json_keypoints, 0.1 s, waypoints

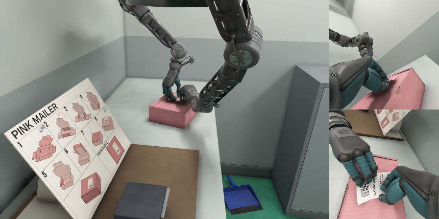R -229 -287 896, -34 -1 -94, 92 21 -34, 10, tips 15 33 124, 21 58 124, 4 58 124, -13 61 122. L -251 -219 901, -14 -70 -70, 12 69 -72, 0, tips 16 -40 124, 22 -51 125, 4 -53 125, -13 -54 120. Base. Camera 369 781 1358, -41 -82 -40, -90 44 1
{"right": {"points": [-188.2, -286.3, 1008.6, -243.3, -290.6, 901.0, -215.4, -284.3, 890.7], "thumb": [15.1, 32.9, 124.3], "index": [20.9, 58.2, 124.4], "middle": [4.2, 58.3, 123.9], "ring": [-12.8, 60.5, 121.5]}, "left": {"points": [-234.6, -134.4, 984.7, -250.3, -211.7, 893.7, -252.6, -225.5, 908.0], "thumb": [16.1, -40.3, 123.6], "index": [21.9, -51.2, 125.2], "middle": [4.3, -53.0, 124.8], "ring": [-12.6, -53.6, 120.2]}, "base": [0.0, 0.0, 0.000]}

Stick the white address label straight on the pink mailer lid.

{"right": {"points": [-190.6, -288.0, 1015.9, -247.5, -293.0, 908.9, -214.7, -285.8, 897.0], "thumb": [15.2, 32.8, 124.6], "index": [20.9, 63.4, 126.4], "middle": [3.7, 64.0, 126.9], "ring": [-12.8, 61.6, 122.0]}, "left": {"points": [-234.1, -135.1, 984.6, -249.6, -212.2, 893.4, -251.9, -226.3, 908.0], "thumb": [16.3, -49.7, 120.3], "index": [20.2, -42.2, 121.4], "middle": [4.4, -51.7, 124.3], "ring": [-12.2, -52.5, 119.8]}, "base": [-0.1, -0.1, 0.000]}
